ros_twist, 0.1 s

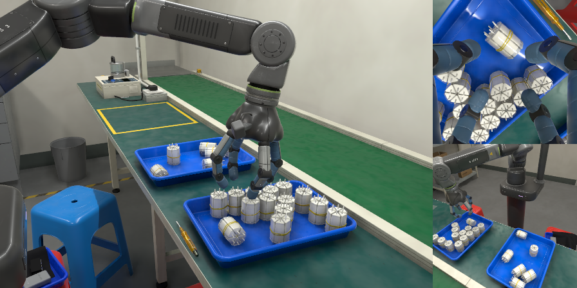R 521 -73 123, -20 2 -98, 9 100 0, 62, tips 0 -42 146, 37 0 146, 0 37 146, -37 0 146. Camera 208 -613 427, 41 85 -35, 90 -43 0

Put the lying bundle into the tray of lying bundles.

twist: {linear: {x: 0.000, y: 0.000, z: 0.000}, angular: {x: 0.00, y: 0.00, z: 0.00}}
gripper: {position: 0.070}
thumb: {thumb_x: 0.000, thumb_y: 0.000, thumb_z: 0.000}
index: {index_x: 0.000, index_y: 0.000, index_z: 0.000}
middle: {middle_x: 0.000, middle_y: 0.000, middle_z: 0.000}
ring: {ring_x: 0.000, ring_y: 0.000, ring_z: 0.000}
